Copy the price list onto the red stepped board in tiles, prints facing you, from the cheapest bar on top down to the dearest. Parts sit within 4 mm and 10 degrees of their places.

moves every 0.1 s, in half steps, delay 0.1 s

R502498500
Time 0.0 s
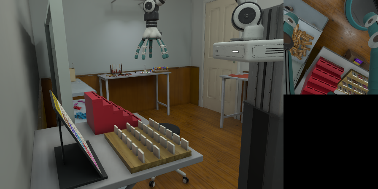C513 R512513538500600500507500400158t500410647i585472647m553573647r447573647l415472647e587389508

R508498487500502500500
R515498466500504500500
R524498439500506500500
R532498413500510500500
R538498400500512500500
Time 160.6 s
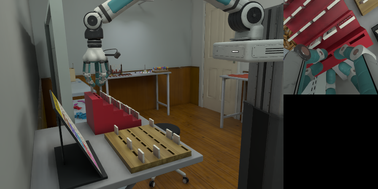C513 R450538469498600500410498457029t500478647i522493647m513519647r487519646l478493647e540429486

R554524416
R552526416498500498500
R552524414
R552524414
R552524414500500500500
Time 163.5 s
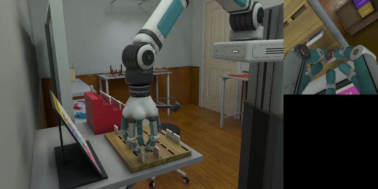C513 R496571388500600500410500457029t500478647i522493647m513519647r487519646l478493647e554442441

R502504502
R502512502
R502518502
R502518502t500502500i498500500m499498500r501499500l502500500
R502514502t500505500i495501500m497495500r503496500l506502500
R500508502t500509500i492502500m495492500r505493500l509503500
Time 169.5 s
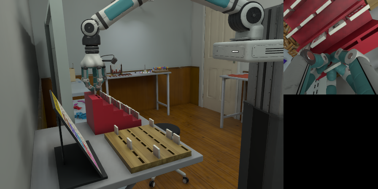C513 R444543476498600499410498457011t500488645i512494646m507512646r493513646l488494646e536435488

hold
hold
hold
R504500503
hold
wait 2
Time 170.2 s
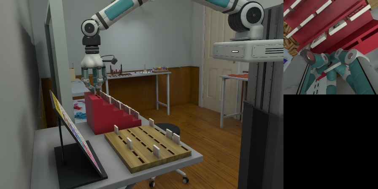C513 R444543476498600499410498457011t500488645i512494646m507512646r493513646l488494646e536435488

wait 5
R504500503t500500499i499503499m499496498l502503499
R506500503t500497500i502502499m501499499r498500499l498501499
Rt500492501i507500500m504504500r496504500l493500500
Rt500490502i508499501m506505500r494505501l491499501
R504498503i508499501m506505500r495505501l491499501
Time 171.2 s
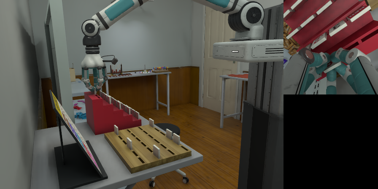C513 R445544476498600499410498457016t500485645i514494645m508514646r492514646l487494645e536435488

R504494503i505499501r497503501
R502484502t500499500i502500500r499501500l498500500
R504474503
R511462506
R524456503
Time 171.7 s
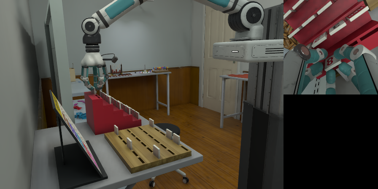C513 R445541476498600499410498457030t500477647i522493646m514519646r487518647l478493646e537433488

R552470487
R577494468
R587514451m500499500
R584526443
R579532438500500498500
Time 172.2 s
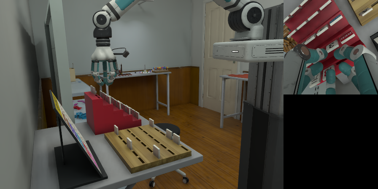C513 R462538468498600499410498457030t500477647i522493646m514518646r487518646l478493646e548418484

R577532440
R579532440
R581530440
R581530440
R579530440
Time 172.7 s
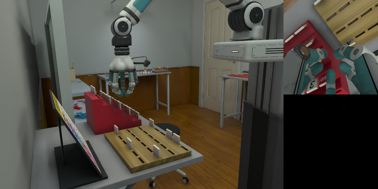C513 R480546453499600500410499457029t500477647i522493646m514518646r487518646l478493646e553414477

R579532440500500498500
R579532440
R579532440
R579530440
R579530440
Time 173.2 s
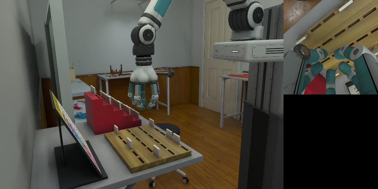C513 R501555436499600500410499457029t500477647i522493646m514518646r487518646l478493646e558413466

R579532440
R576532442
R572532447
R556532459498500498500
R540534473
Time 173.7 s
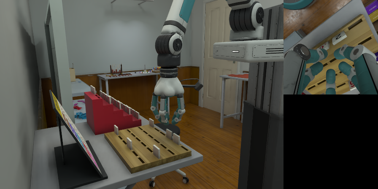C513 R522564420499600500410499457029t500477647i522493646m514518646r487518646l478493646e564415454

R520528487
R508518497
R502508502
hold
hold
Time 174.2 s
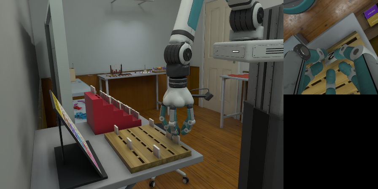C513 R527571416500600500410500457029t500477647i522493646m514518646r487518646l478493646e564419450

hold
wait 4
R502504502
R502512502
R502518502
R500518500t500502500i499500500m499500500r501499500l501500500
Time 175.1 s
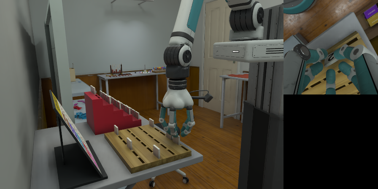C513 R527573416500600500410500457029t500477647i522493646m514518646r487518646l478493646e563421449

R500514500t500505500i496501500m497497500r503496500l504501500
R500508502t500508500i493502500m495494500r505493500l508502500
Rt500505500i490503500m494492500r503496500l510503500
R502498502t500505500i496502500m497496500r503496500l505502500
Rt500504500i495502500m500501500r500500499l505502500
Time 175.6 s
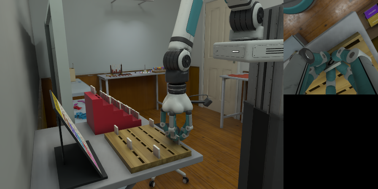C513 R526576415500600500410500457016t500485647i515494647m509513647r490514647l486494647e562423448

Rt500502498i496502497m498496497r503495497l504502497
Rt500504497i492504495m495492495r506491495l508504495
Rt500506496i489505493m492488493r508488493l511505492
R502488502t500503498i494504496m495492495r505492495l507504495
R502476502t500499500i499502498m498497498r502497498l502503498
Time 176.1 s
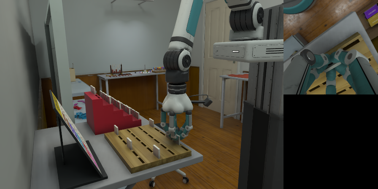C513 R526576415500600500410500457010t500489645i512494646m508512646r492512646l489494646e562423448

R502458502r501497498
R501442504
R495422507i498503499
R484410514498500500500
R467410524
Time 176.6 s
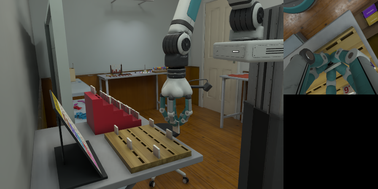C513 R525561416500600499410500457012t500487645i513494645m508513646r492513646l488494646e566414453

R449420535498500498500
R433440547496500497500
R422456554
R418470558498500500500
R416478557498500500500
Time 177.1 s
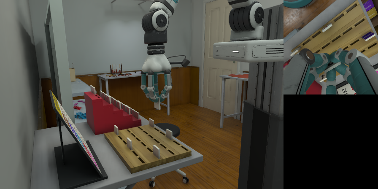C513 R508544427501600496410500457013t500487645i512494645m508513646r492513646l488494646e567406465

R415482559498500500500
R415482559496500501500
R417482559
R415482559498500500500
R415482559498502500500
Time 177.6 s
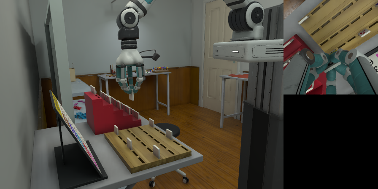C513 R485539442502600494410499457013t500487645i512494645m508513646r492513646l488494646e558410474

R415482559498502500500
R417482559496500499500
R417482559
R417486559498500502500
R424490554498500502500
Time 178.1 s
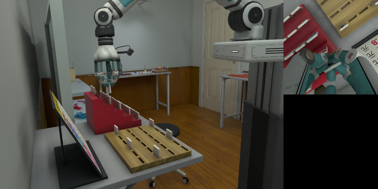C513 R459535459503600491410499457013t500487645i512494645m508513646r492513646l488494646e545422483

R438498544498500500500
R453506534
R475514519
R493514509
R502508502
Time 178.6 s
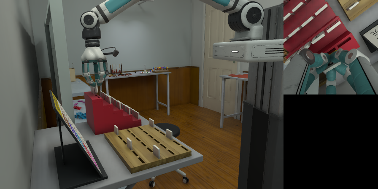C513 R448537467504599490410499457013t500487645i512494645m508513646r492513646l488494646e539431486

hold
hold
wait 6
R502502502498500500500
R501508504
R501510506
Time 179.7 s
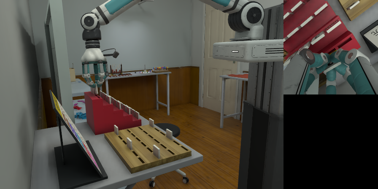C513 R448538466503599489410498457013t500487645i512494645m508513646r492513646l488494646e538432486

R499508508
R499506510
R499508510502500502500
R502508502505500505500
R507508493511500506500
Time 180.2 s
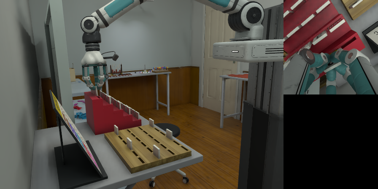C513 R448541468502599490410498457012t500487645i512494645m507513646r492513646l488494646e537434486

R507504491513500506500
R507504493511500506500
R504502497507500505500
hold
R503498504500500500500
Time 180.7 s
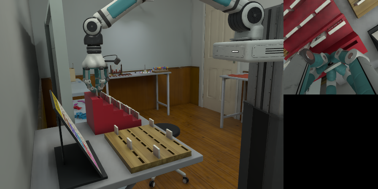C513 R448543466498600499410498457012t500487645i512494645m507513646r492513646l488494645e539432483

hold
R502498502
hold
hold
hold
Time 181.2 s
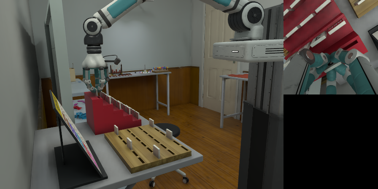C513 R448543466498600499410498457012t500487645i512494645m507513646r492513646l488494645e539432483

hold
R503498504m499496499l502503499
R505500505t500497501i502502500m501499500r499499500l498502500
Rt500493501i506500500m504503500r496503500l493500500
R504498503t500491502i509499501m506505501r495505501l491499501
